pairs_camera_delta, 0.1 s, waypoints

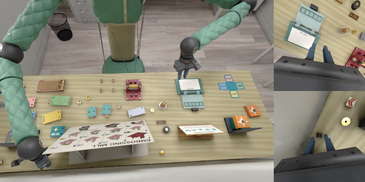R -474 373 784, -13 63 76, -68 -62 40, 32. L 273 -85 901, 6 67 74, -96 23 -13, 25. Base. Camera 1722, 4 -42 -91

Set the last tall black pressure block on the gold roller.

R: position x=+0 y=+6 z=+8 | L: position x=+0 y=+0 z=+0 | base forward=+0 left=+0 turn_left=+0.0
